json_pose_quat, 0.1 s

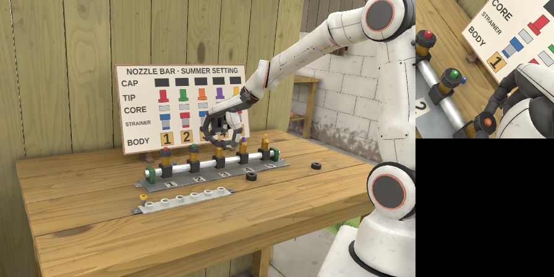R 619 -209 93, 3 -1 -100, 100 -3 3, 15, tips 24 41 154, 25 91 156, 9 64 89, -15 60 79, -31 60 72. Base. Camera 77 825 467, 48 -83 -29, -86 -51 5
{"arm": {"position": [0.619, -0.209, 0.093], "rotation": [0.013, 0.716, 0.698, 0.006], "gripper": 0.015, "thumb": [0.024, 0.041, 0.154], "index": [0.025, 0.091, 0.156], "middle": [0.009, 0.064, 0.089], "ring": [-0.015, 0.060, 0.079], "little": [-0.031, 0.060, 0.072]}, "base": [0.000, 0.000, 0.000]}

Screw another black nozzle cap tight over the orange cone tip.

{"arm": {"position": [0.619, -0.209, 0.091], "gripper": 0.000, "thumb": [0.025, 0.050, 0.151], "index": [0.026, 0.083, 0.153], "ring": [-0.015, 0.061, 0.079], "little": [-0.031, 0.059, 0.072]}}
